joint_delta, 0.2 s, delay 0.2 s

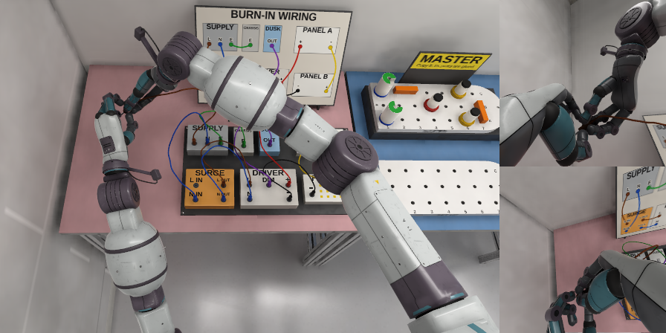R joints 91 -2 -66 52 76 -76 103, 839 286 317, -22 80 -56, 59 -35 -73, 0, tips 21 49 153, 33 66 154, 9 69 154. L joints 31 15 4 102 27 -24 16, 844 305 303, 86 -31 -41, -50 -31 -81, 12, tips 24 -35 133, 26 -81 135, 9 -54 93. Torso joints 552. Base. Camera 216 198 1201, 38 -18 -91, -28 -96 7

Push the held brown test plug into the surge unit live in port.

Rt500505499i499498499m500497499 L498507501500506502501499t500498499i500500500m500500500 B500500500
